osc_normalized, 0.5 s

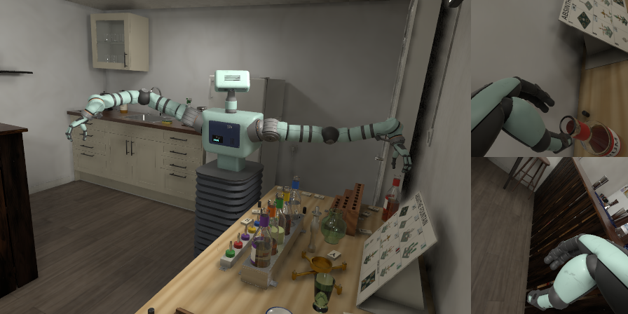R 510 -610 1093, 0 0 -100, 87 -50 0, 44, tips 12 11 104, 18 68 105, 3 68 106. L -9 859 1089, 1 -1 -100, -72 -69 0, 45, tips 13 -11 104, 18 -68 105, 3 -68 105. Base. Camera 1546 744 1448, -88 -40 -25, -43 90 6

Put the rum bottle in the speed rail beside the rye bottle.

[0.000, -0.002, -0.001, 0.000, 0.000, 0.000, -0.11, 0.000, 0.000, 0.000, 0.000, 0.000, 0.000, 0.000, 0.000, 0.000, -0.004, -0.005, -0.096, 0.000, 0.000, 0.000, -0.11, 0.000, 0.000, 0.000, 0.000, 0.000, 0.000, 0.000, 0.000, 0.000, 0.000, 0.000, 0.000]
